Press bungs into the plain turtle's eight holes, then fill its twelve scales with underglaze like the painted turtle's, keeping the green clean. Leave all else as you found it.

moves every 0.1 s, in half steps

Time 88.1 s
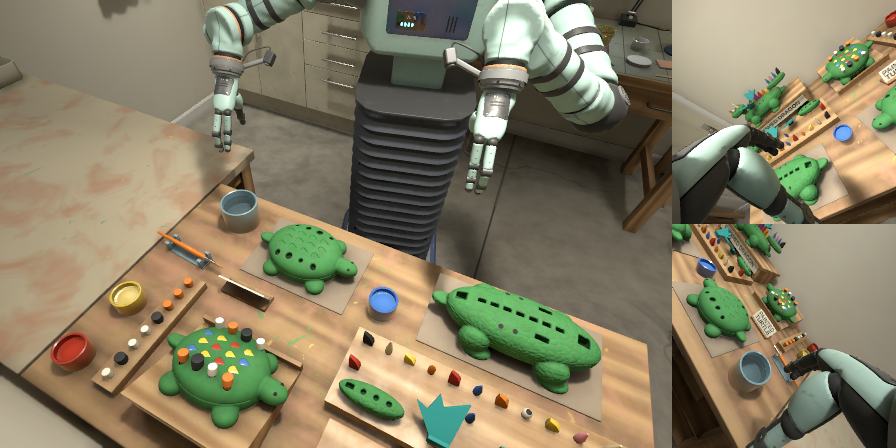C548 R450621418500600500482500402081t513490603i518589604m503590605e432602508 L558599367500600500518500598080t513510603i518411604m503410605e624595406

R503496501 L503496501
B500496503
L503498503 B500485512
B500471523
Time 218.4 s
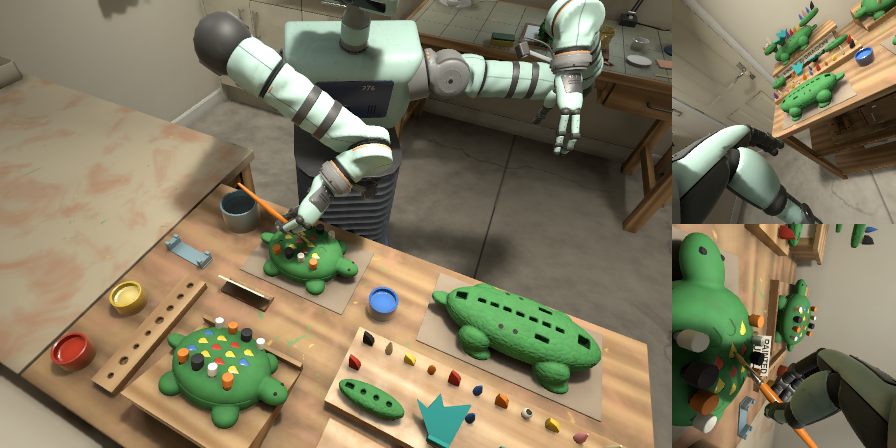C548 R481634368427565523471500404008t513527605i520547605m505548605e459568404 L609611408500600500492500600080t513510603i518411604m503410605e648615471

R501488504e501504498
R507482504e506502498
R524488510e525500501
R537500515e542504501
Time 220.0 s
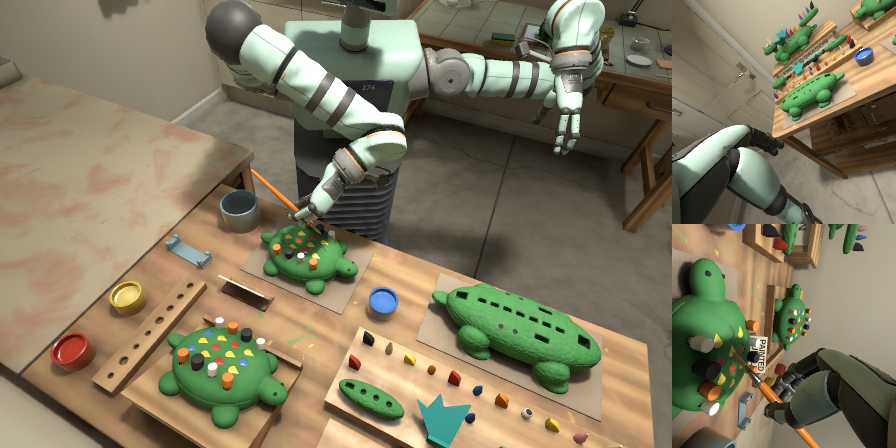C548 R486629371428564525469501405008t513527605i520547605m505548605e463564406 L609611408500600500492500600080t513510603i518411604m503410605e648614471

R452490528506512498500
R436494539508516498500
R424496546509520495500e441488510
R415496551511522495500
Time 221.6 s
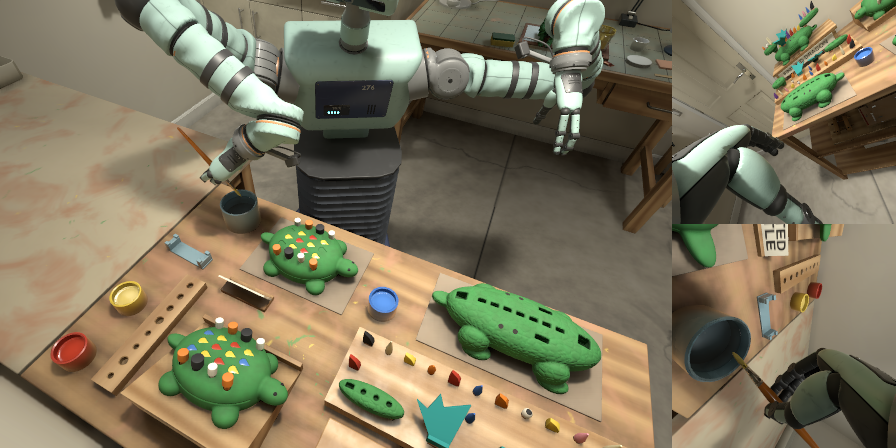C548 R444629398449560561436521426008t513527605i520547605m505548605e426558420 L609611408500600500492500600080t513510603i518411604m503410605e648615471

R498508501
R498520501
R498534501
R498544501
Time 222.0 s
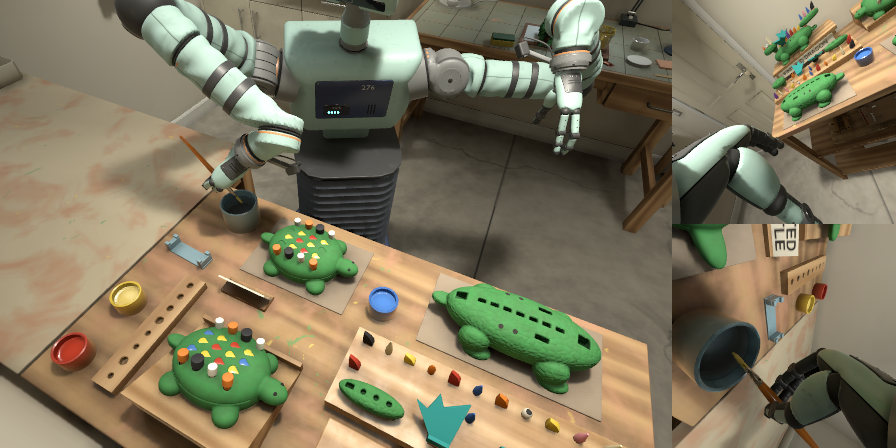C548 R444635397449560562436521426008t513527605i520547605m505548605e426560418 L609611408500600500492500600080t513510603i518411604m503410605e648615471

R499538502e499530473
R499526502
R504514499
R512506497
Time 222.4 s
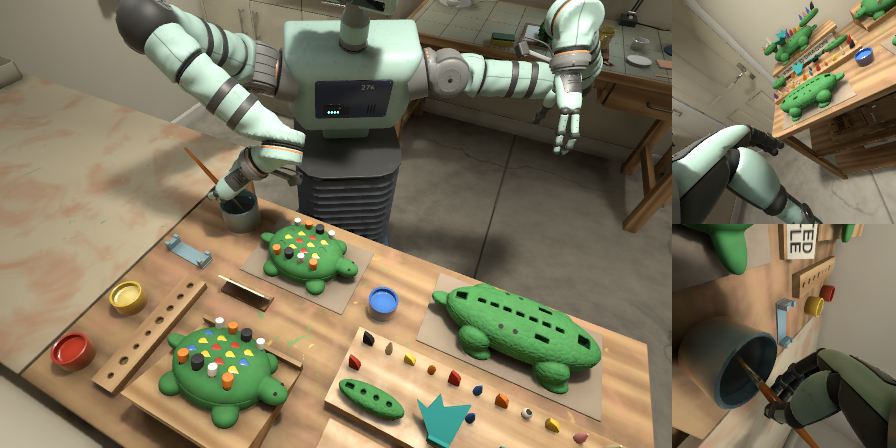C548 R445641397449560561436521426008t513527605i520547605m505548605e427564414 L609611408500600500492500600080t513510603i518411604m503410605e648615471

R508502506
R497498518
R486496516
R479498508
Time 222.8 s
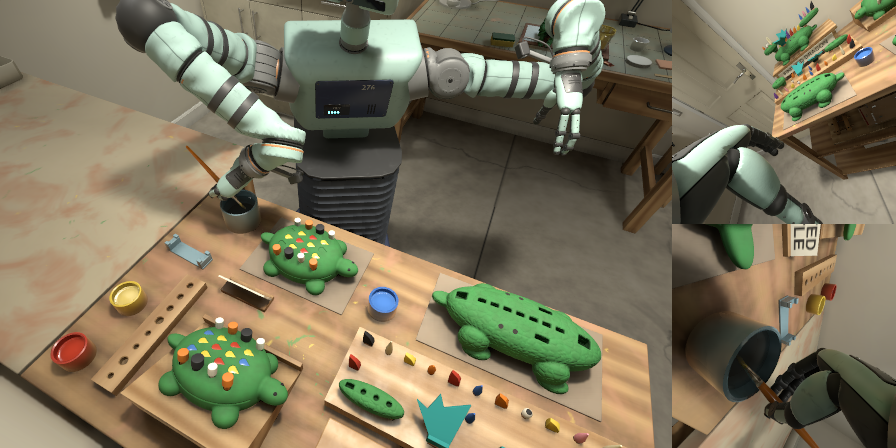C548 R444641399449560561436521426008t513527605i520547605m505548605e426564414 L609611408500600500492500600080t513510603i518411604m503410605e648615471

R480498495
R487496485
R500496484
R511498487
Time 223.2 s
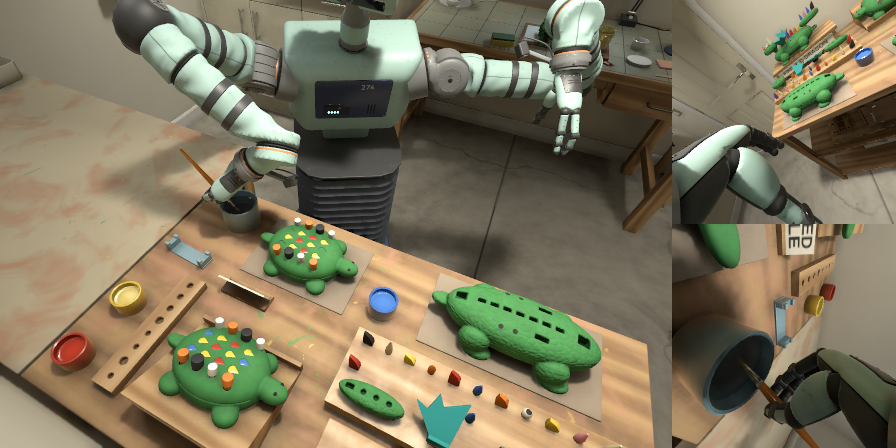C548 R442641396449560562436522426008t513527605i520547605m505548605e425565414 L609611408500600500491500600080t513510603i518411604m503410605e648615471

R518498497
R517498510
R507496519
R498496521
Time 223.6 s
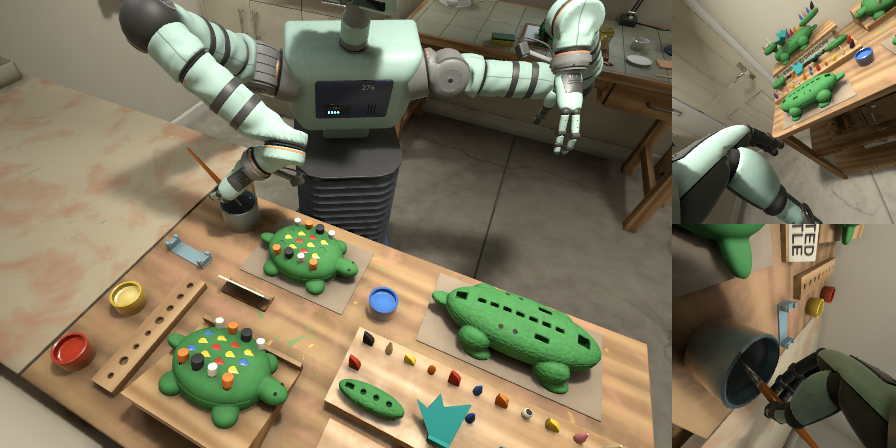C548 R445641398449560561436521426008t513527605i520547605m505548605e428564413 L609611408500600500492500600080t513510603i518411604m503410605e648615471

R486498516
R481498507e478510504
R491494496
R501490487
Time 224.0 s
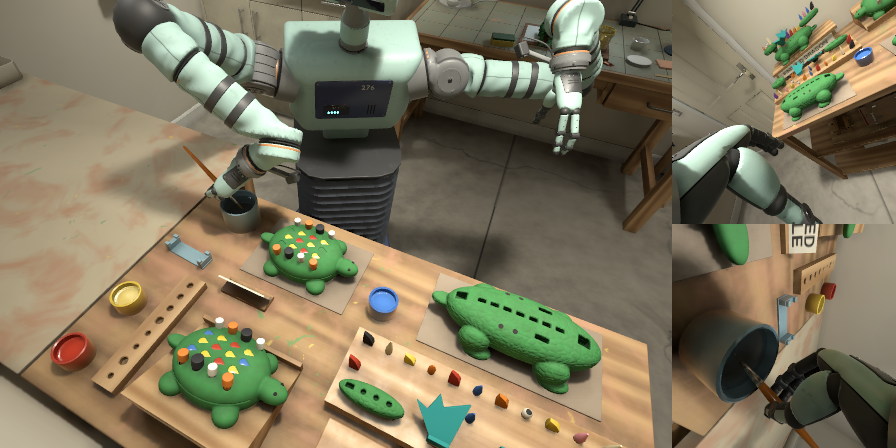C548 R443641398449560561436522426008t513527605i520547605m505548605e425564414 L609611408500600500492500600080t513510603i518411604m503410605e648615471

R504480491
R502472499
R502460499500496500500
R507452494498492501500
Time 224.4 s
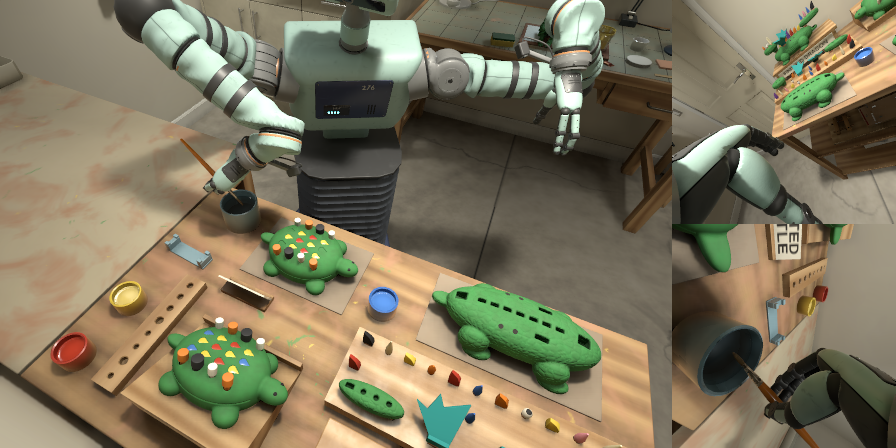C548 R444634397448561560438521425008t513527605i520547605m505548605e426561417 L609611408500600500491500600080t513510603i518411604m503410605e648615471

R520466482498486499500
R531482471498478499500
R539492462496470499500
R544494459496466499500e519520472
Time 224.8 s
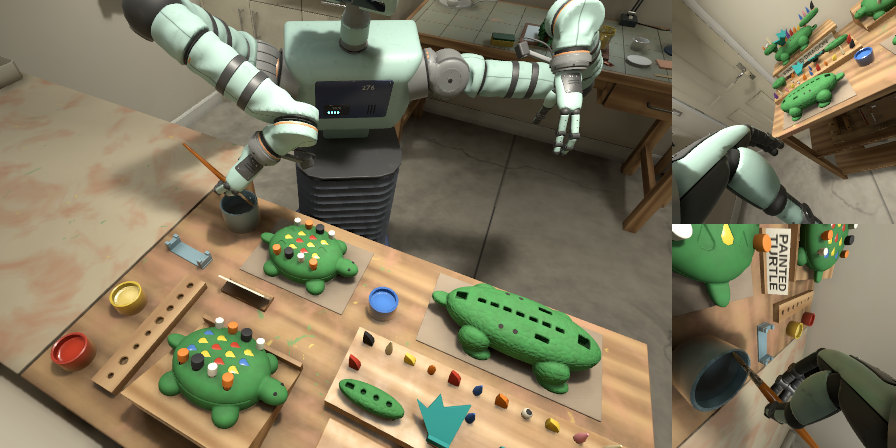C548 R452630389438562548453520414008t513527605i520547605m505548605e430560416 L609611408500600500491500600080t513510603i518411604m503410605e648615471

R546494458496466499500
R548496457493466498500
R548496457493464498500
R548498457495464497500
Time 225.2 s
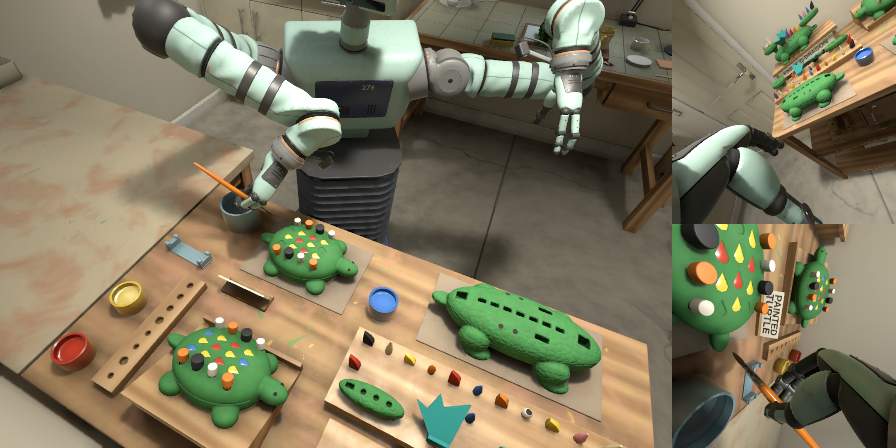C548 R463630378428564527478517404008t513527605i520547605m505548605e434564410 L609611408500600500491500600080t513510603i518411604m503410605e648615471

R550498455495464497500
R550498455495464497500e508542469
R550498457495464497500
R550500457493464498500
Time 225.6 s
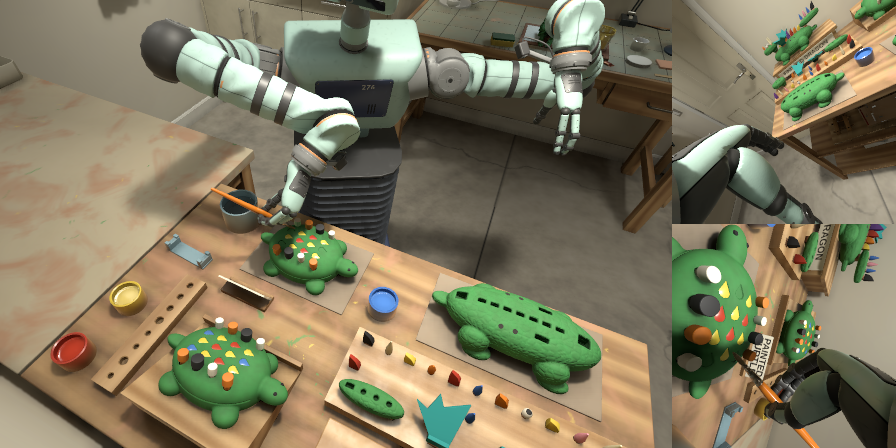C548 R474630367425566505505514401008t513527605i520547605m505548605e437571404 L609611408500600500492500600080t513510603i518411604m503410605e648615471

R552500456493464498500
R555498458495464497500
R555498458495464497500
R552498456493464498500
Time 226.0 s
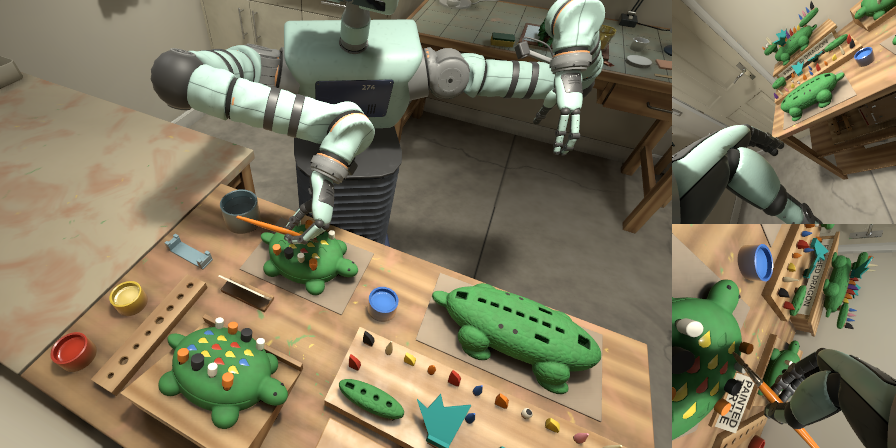C548 R487630356427566483531510406008t513527605i520547605m505548605e439580399 L609611408500600500491500600080t513510603i518411604m503410605e648615471

R552498456493462498500
R555498458495462497500
R557498459493464498500
R557500459493464498500
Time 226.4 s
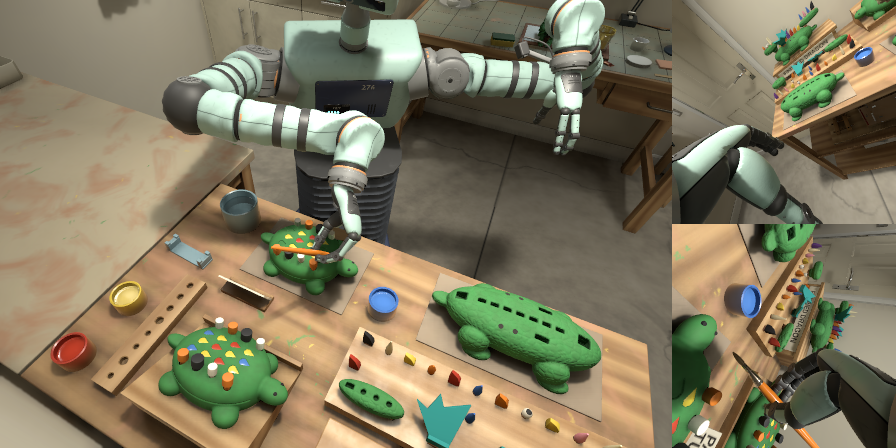C548 R500630346436566461556506417008t513527605i520547605m505548605e442590395 L609611408500600500491500600080t513510603i518411604m503410605e648615471

R557502459495464497500
R557504459493462498500
R558508461493462498500
R554508462495464495500
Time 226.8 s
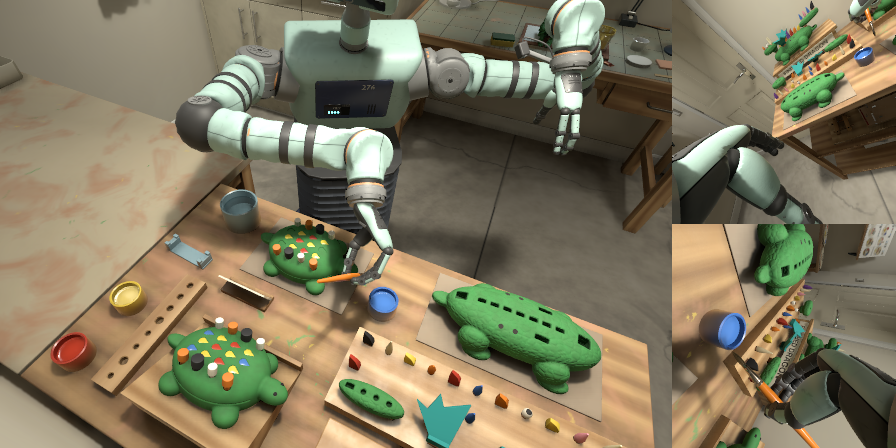C548 R514631336450565443576503435008t513527605i520547605m505548605e446597393 L609611408500600500491500600080t513510603i518411604m503410605e648614471

R547506468495470497500
R539508475495474497500
R525510485495482497500
R510512493498492499500
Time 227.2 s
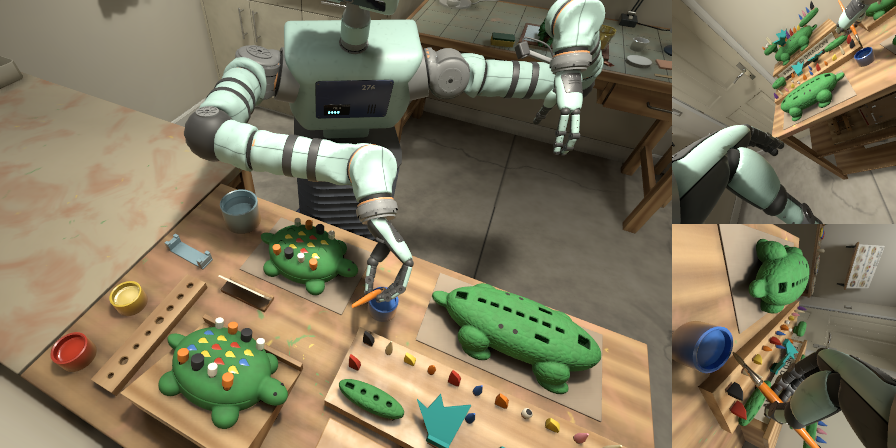C548 R522634330460564435585500448008t513527605i520547605m505548605e449602392 L609611408500600500492500600080t513510603i518411604m503410605e648614471

R502506499500496500500
hold
hold
R499506502
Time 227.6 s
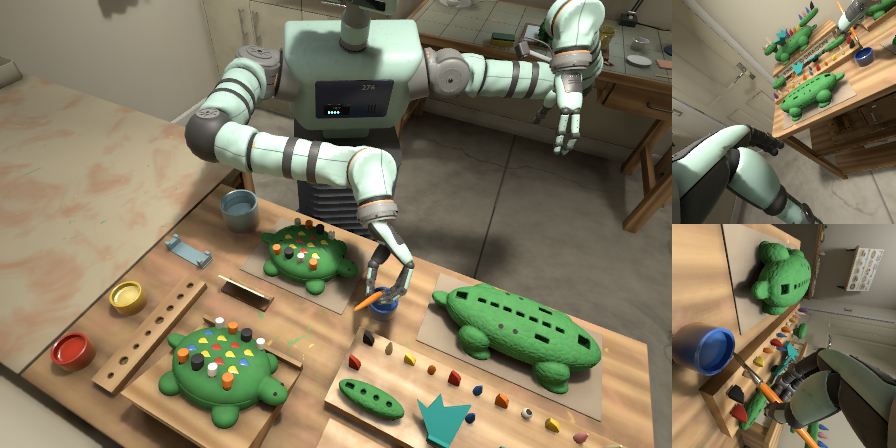C548 R522635330461564434586500449008t513527605i520547605m505548605e449603392 L609611408500600500492500600080t513510603i518411604m503410605e648614471

R499516502
R499528502
R499538502
R499530502
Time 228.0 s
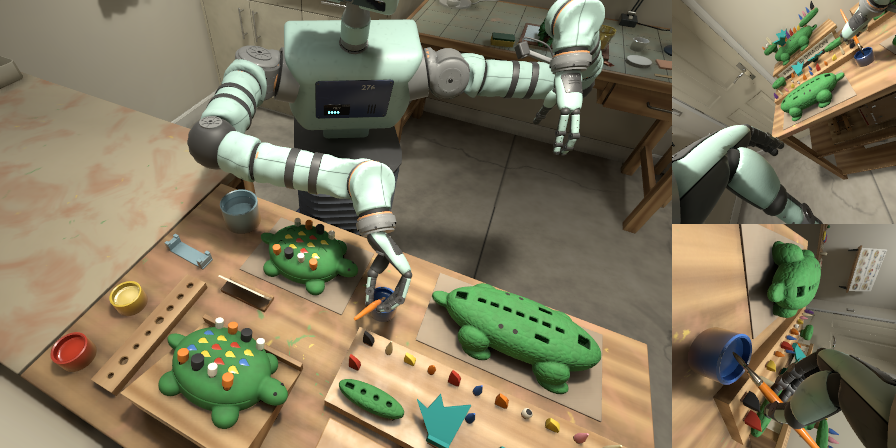C548 R523642330461564434586500449008t513527605i520547605m505548605e449606391 L609611408500600500492500600080t513510603i518411604m503410605e648614471

R499520502
R499508502
R499498502
R499484502
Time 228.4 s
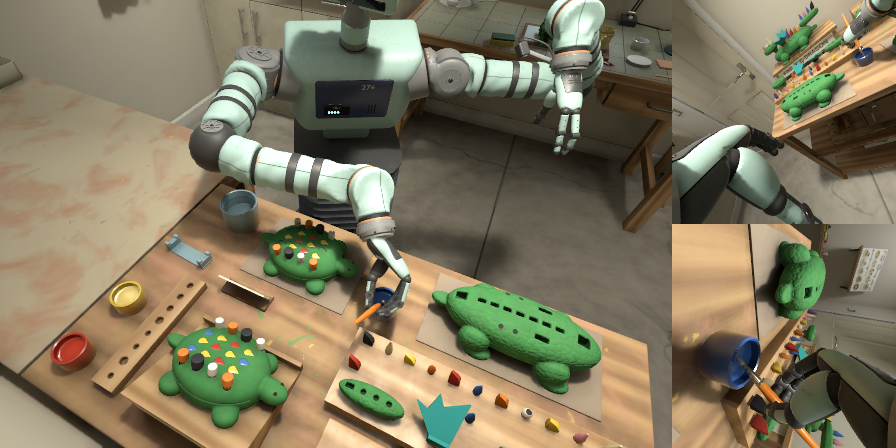C548 R523644330461564434586500449008t513527605i520547605m505548605e449608391 L609611408500600500492500600080t513510603i518411604m503410605e648614471

R497470503
R491460507499506498500
R486456510499512498500
R480468516500520500500
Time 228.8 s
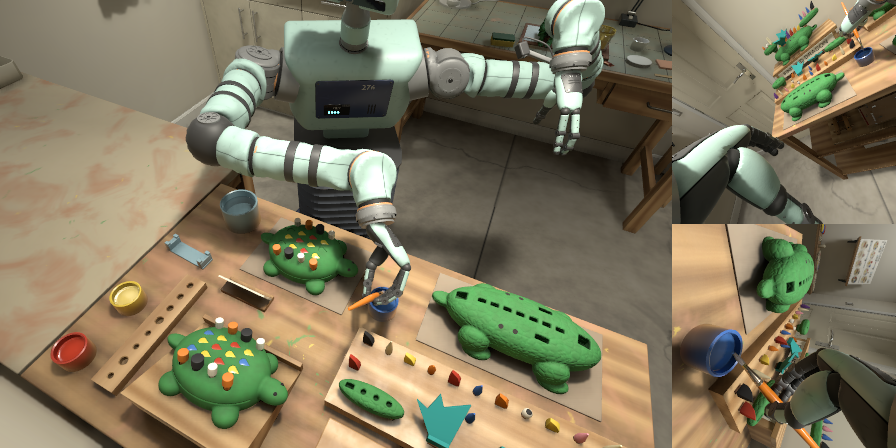C548 R521636331457564437582499443008t513527605i520547605m505548605e449605392 L609611408500600500492500600080t513510603i518411604m503410605e648614471

R470482521500528500500
R465490524500534500500e508486500
R464490529500536500500e513482501
R465490531501538502500
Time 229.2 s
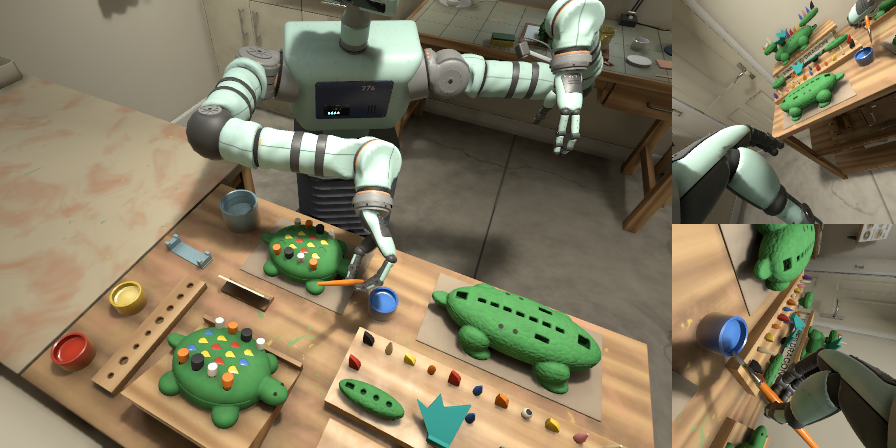C548 R513634337443565450565499424008t513527605i520547605m505548605e450601392 L609611408500600500491500600080t513510603i518411604m503410605e648615471

R465490531501538502500
R465492531500538500500
R465492531500538500500
R465492532500538500500
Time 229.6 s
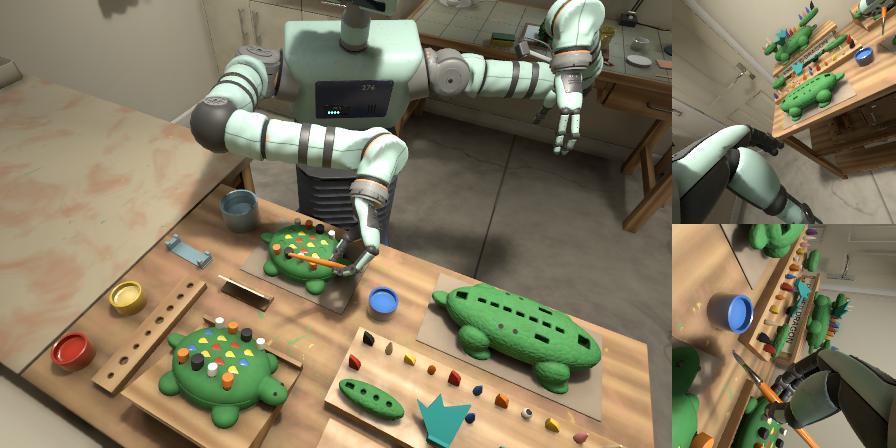C548 R505633344431564468541499409008t513527605i520547605m505548605e452597392 L609611408500600500492500600080t513510603i518411604m503410605e648614471

R468492534500538500500
R470490533500538500500
R470490533502538499500
R470490533502538499500
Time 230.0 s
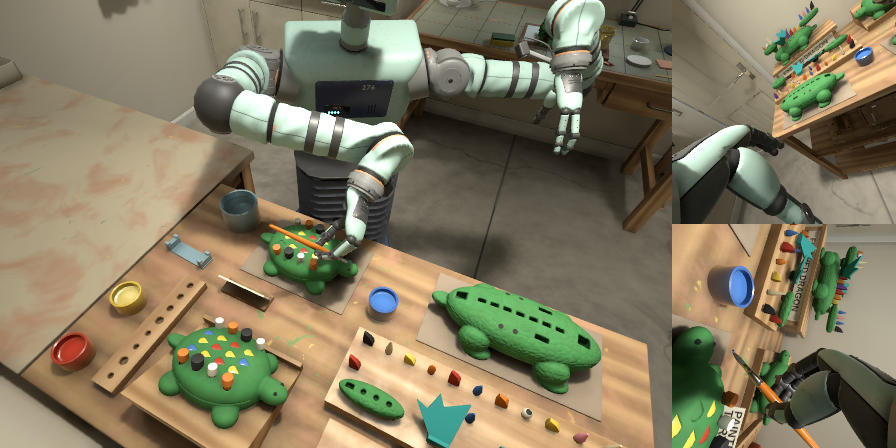C548 R498632352425565489514500401008t513527605i520547605m505548605e456589394 L609611408500600500491500600080t513510603i518411604m503410605e648614471

R470490533500540500500
R472490533500538500500
R472490533502538499500e536446525
R472492533502538499500
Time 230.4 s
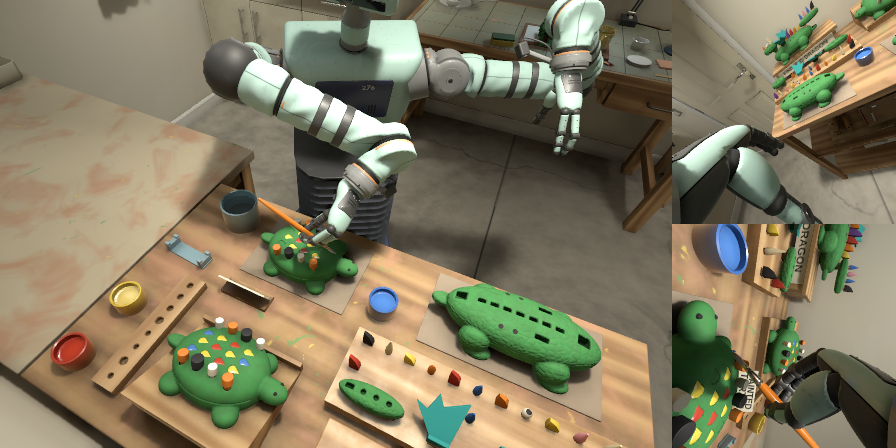C548 R492631359424565511485500401008t513527605i520547605m505548605e461576399 L609611408500600500491500600080t513510603i518411604m503410605e648614471

R474490532500538500500
R478490531500534500500
R482492526500530500500
R486494518500522500500
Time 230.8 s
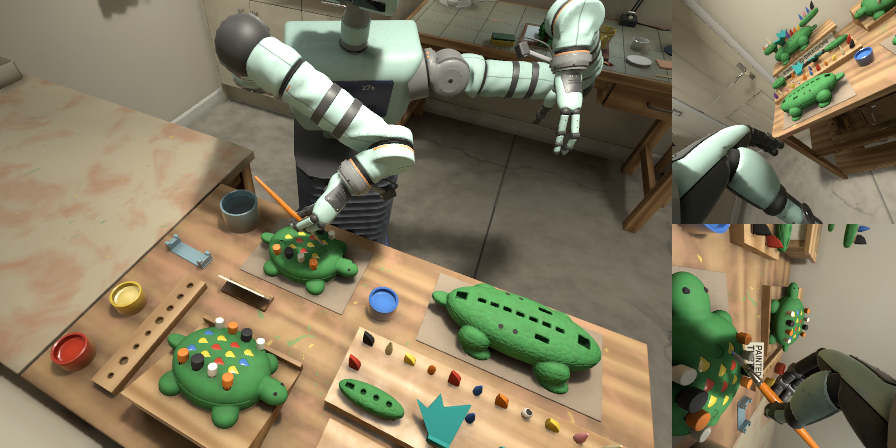C548 R488629366429564529461499408008t513527605i520547605m505548605e467568404 L609611408500600500491500600080t513510603i518411604m503410605e648614471

R491494511500512500500
R493496506502506499500
hold
hold
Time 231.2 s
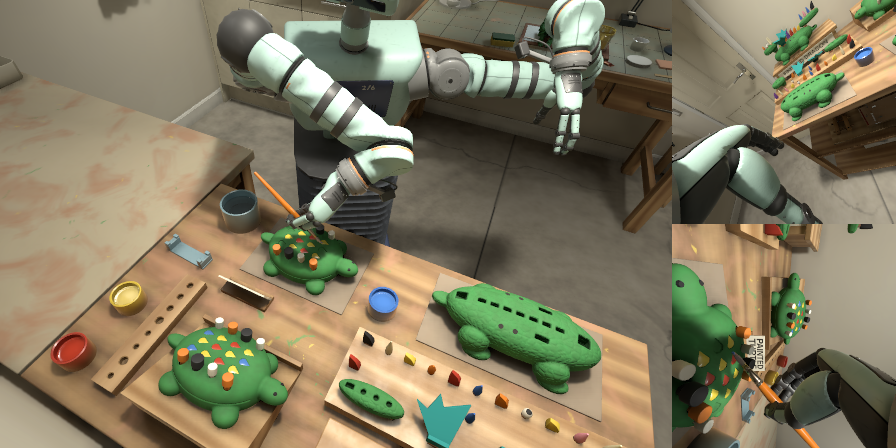C548 R487629367431564533457500410008t513527605i520547605m505548605e467567405 L609611408500600500492500600080t513510603i518411604m503410605e648614471

R499508502
R499520502
R499518502
R499512502
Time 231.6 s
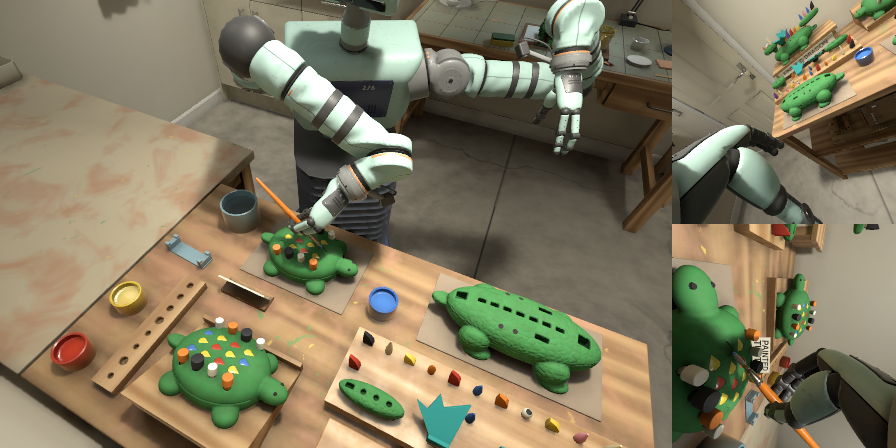C548 R487633367431564533458500409008t513527605i520547605m505548605e468569404 L609611408500600500492500600080t513510603i518411604m503410605e648614471

R499506502
R499504502
hold
R496496501
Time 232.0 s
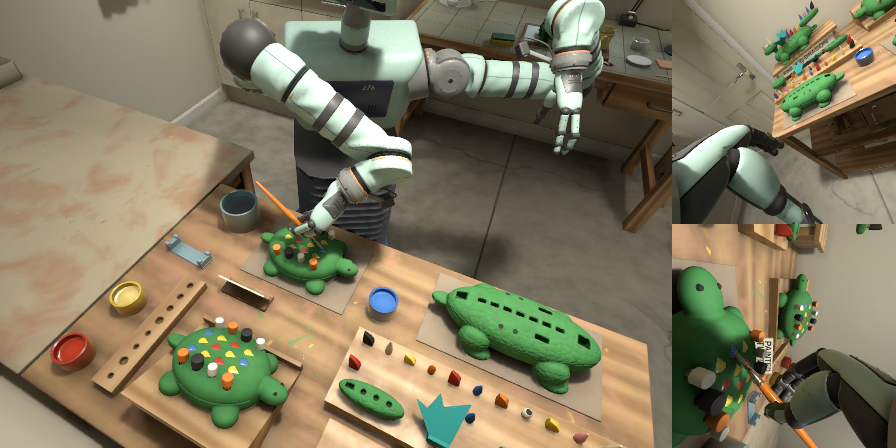C548 R488634367431564533458500409008t513527605i520547605m506548605e468570404 L609611408500600500492500600080t513510603i518411604m503410605e648614471

R494488502
R487482504
R458486512e458492499
R428492518e431492498
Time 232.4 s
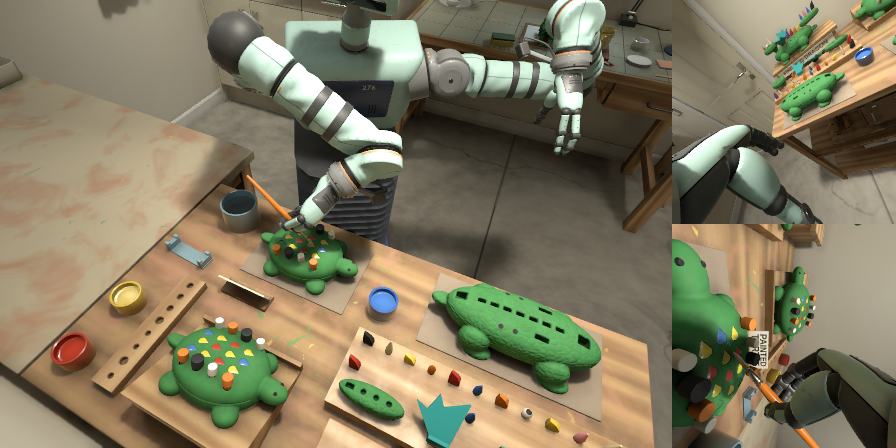C548 R481632368431564532458500409008t513527605i520547605m505548605e464568404 L609611408500600500492500600080t513510603i518411604m503410605e648614471

R412500518e421494501
R416506517e426500502
R447508513500500500500
R483506505
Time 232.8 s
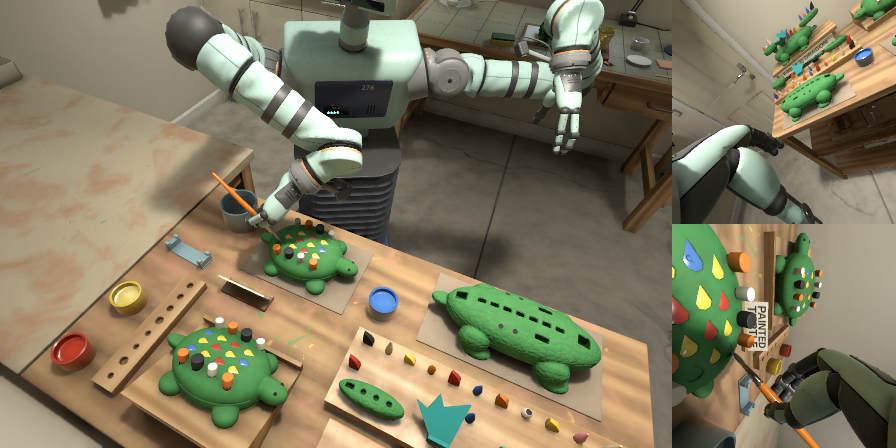C548 R467634371431565532458500409008t513527605i520547605m505548605e448566405 L609611408500600500492500600080t513510603i518411604m503410605e648615471

R499506502
R501504502
hold
hold
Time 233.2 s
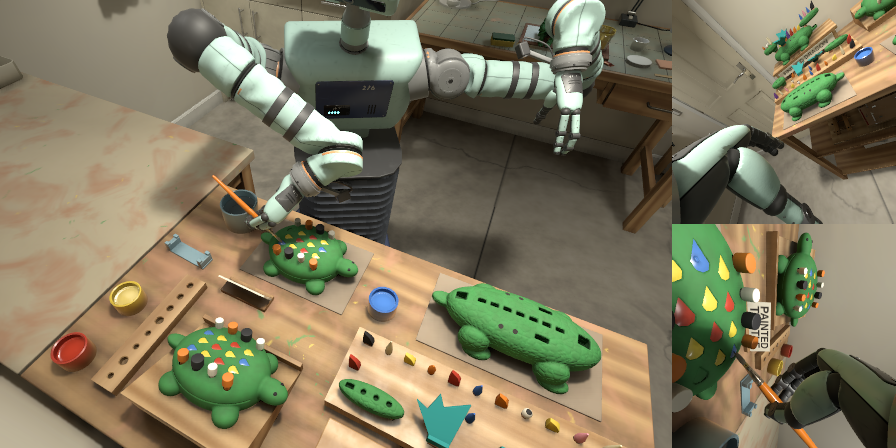C548 R467635371431564532458500409008t513527605i520547605m505548605e448567405 L609611408500600500492500600080t513510603i518411604m503410605e648615471

R499490504
R503482512
R514486536
R522496556
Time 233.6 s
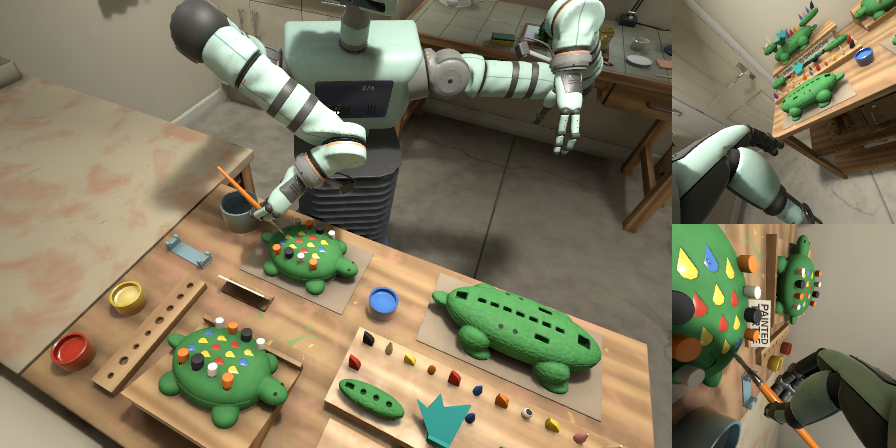C548 R470633376431565532458500409008t513527605i520547605m505548605e450564407 L609611408500600500492500600080t513510603i518411604m503410605e648615471

R515502539
R504506513
R499508502
R498506501
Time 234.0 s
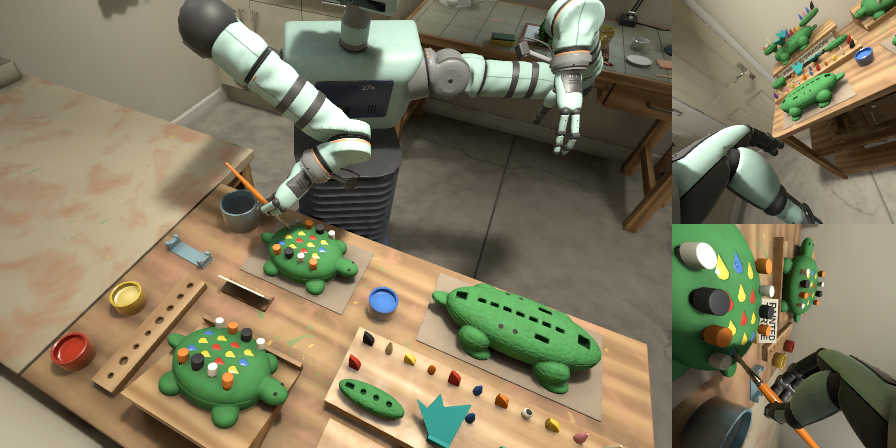C548 R471635379431564532458500409008t513527605i520547605m505548605e453563407 L609611408500600500492500600080t513510603i518411604m503410605e648614471

hold
hold
R497488503
R496480501
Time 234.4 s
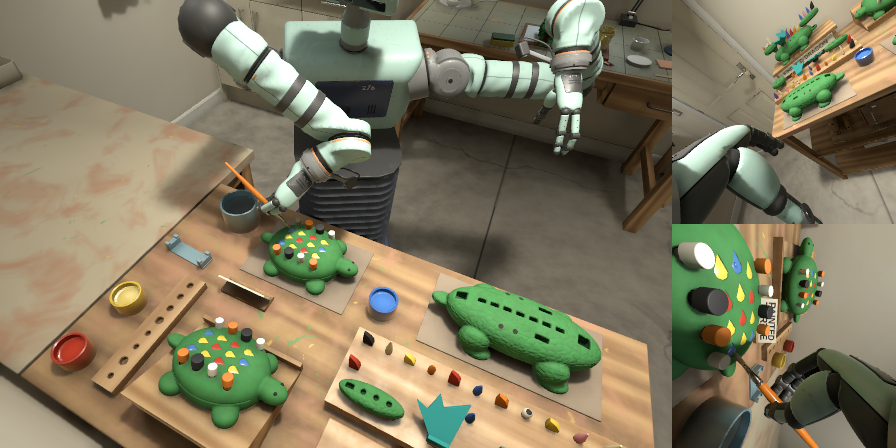C548 R471633379431564532458500409008t513527605i520547605m506548605e453562408 L609611408500600500492500600080t513510603i518411604m503410605e648615471

R496476501e493496504
R495474504e491494505
R486478510502504499500e488492508
R472484518506508498500
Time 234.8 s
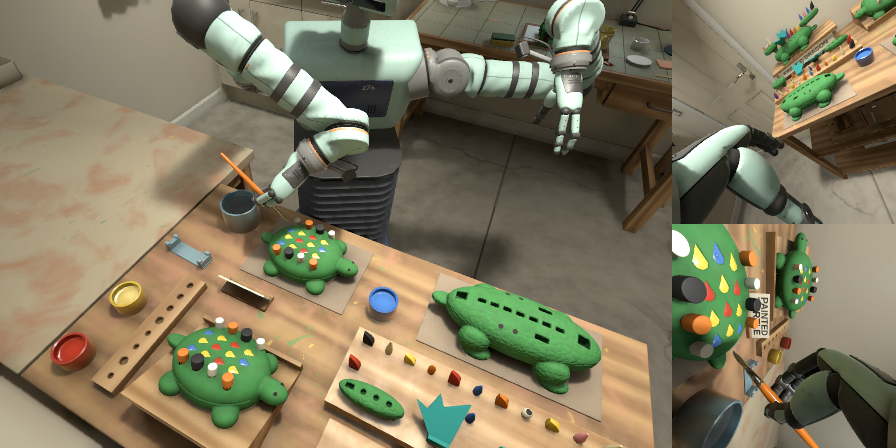C548 R469629381432564535456502410008t513527605i520547605m506548605e451560410 L609611408500600500492500600080t513510603i518411604m503410605e648614471

R450492530509512495500
R433494542512518492500
R418496548517522493500
R413496551519522493500e416504527
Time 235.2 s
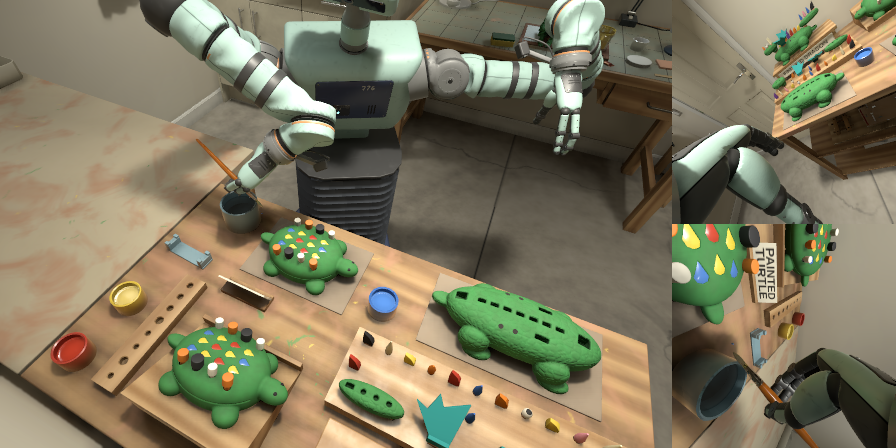C548 R454628390441563550445513418008t513527605i520547605m506548605e438557415 L609611408500600500492500600080t513510603i518411604m503410605e648615471

R424498546515520494500e424508525
R441498535511516495500
R465502522508510498500
R482508511504504501500
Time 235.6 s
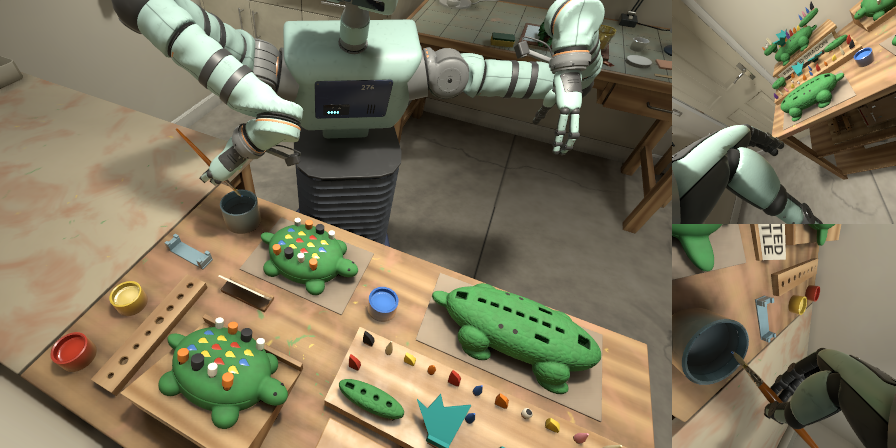C548 R444629397449561560437521425008t513527605i520547605m506548605e424559420 L609611409500600500492500600080t513510603i518411604m503410605e648615471

hold
R499500502
hold
hold
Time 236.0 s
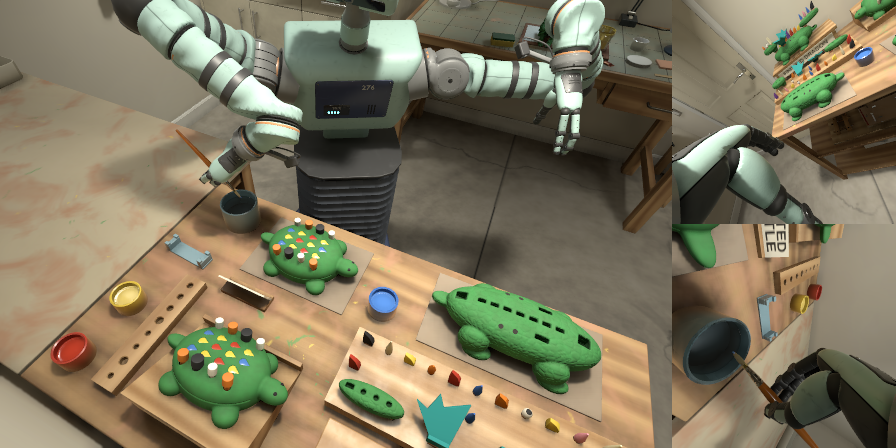C548 R443630397448561561437521425008t513527605i520547605m506548605e424559420 L609611408500600500492500600080t513510603i518411604m503410605e648615471

R499506502
R499518502
R499534502
R499544502
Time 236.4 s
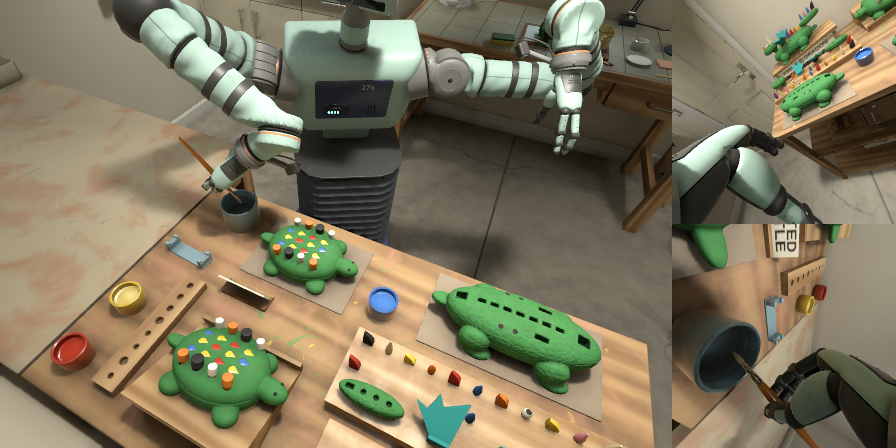C548 R443636397448560561437521425008t513527605i520547605m506548605e425561417 L609611408500600500492500600080t513510603i518411604m503410605e648615471

R499538502
R499524502499500498500e495524483
R506512500
R512506499
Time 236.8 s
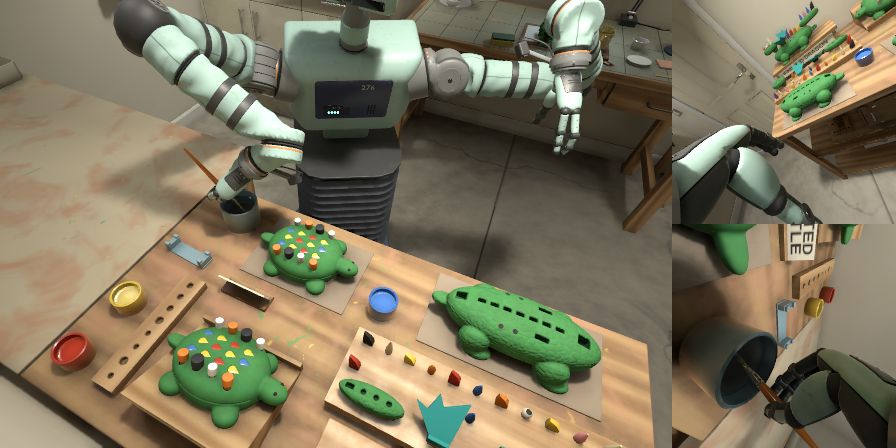C548 R444641397449561561437521425008t513527605i520547605m506548605e425565414 L609611408500600500491500600080t513510603i518411604m503410605e648615471

R506502507
R497498518
R486496516
R479496508
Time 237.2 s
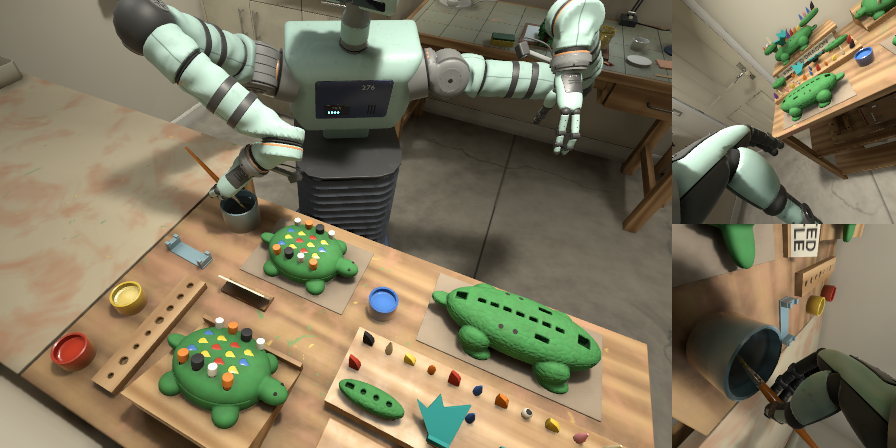C548 R443641399449561560437521425008t513527605i520547605m506548605e425565414 L609611408500600500492500600080t513510603i518411604m503410605e648615471

R480498495
R487498483
R499498482
R511498487
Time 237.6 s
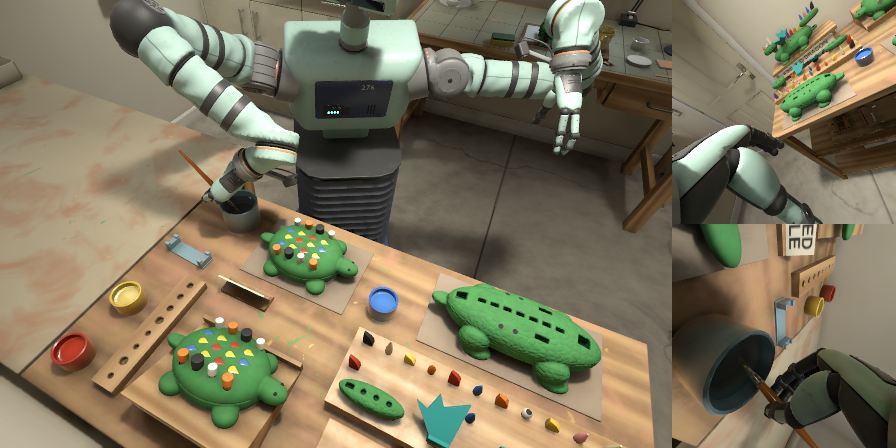C548 R442641396449561561437522425008t513527605i520547605m506548605e423566414 L609611408500600500492500600080t513510603i518411604m503410605e648615471

R518498499
R518496512
R509496518
R498498521
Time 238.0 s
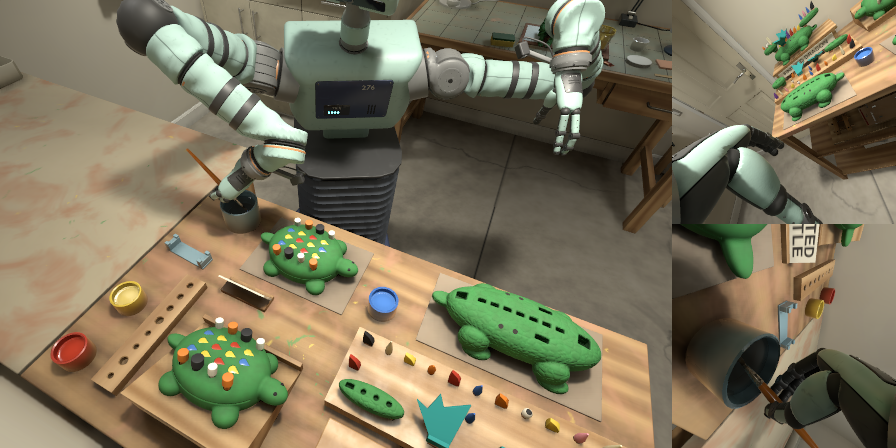C548 R445641398448561560437521425008t513527605i520547605m506548605e427565413 L609611408500600500492500600080t513510603i518411604m503410605e648615471

R486498516
R479498506
R488494495e487510499
R501488489
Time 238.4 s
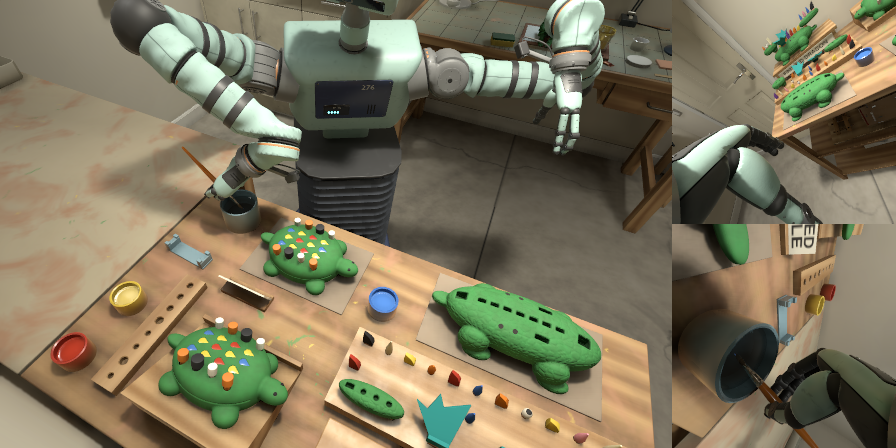C548 R443641398449561561437522425008t513527605i520547605m506548605e424565415 L609611408500600500492500600080t513510603i518411604m503410605e648615471

R504482493
R502474499
R498462499499500498500
R495456495495500497500
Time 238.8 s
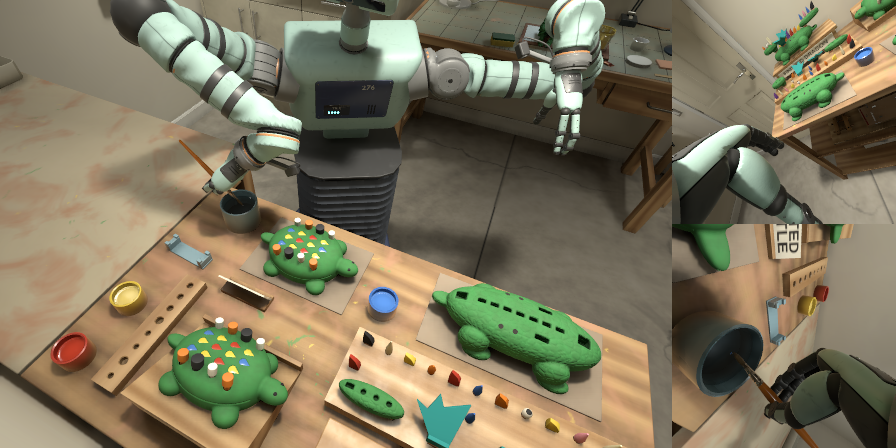C548 R443634397449562560437522425008t513527605i520547605m506548605e424562417 L609611408500600500492500600080t513510603i518411604m503410605e648615471

R490470488490500493500
R488488480486498487500
R484502471481498483500
R482508466476496480500
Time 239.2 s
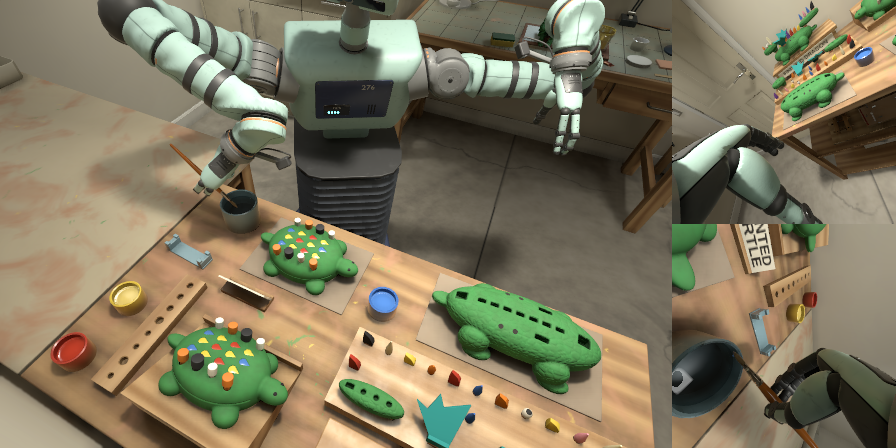C548 R441633391456574551441519422008t513527605i520547605m506548605e416564421 L609611408500600500492500600080t513510603i518411604m503410605e648615471

R481510462473496478500
R481512462473498478500
R481512462473498478500
R483514461473496478500
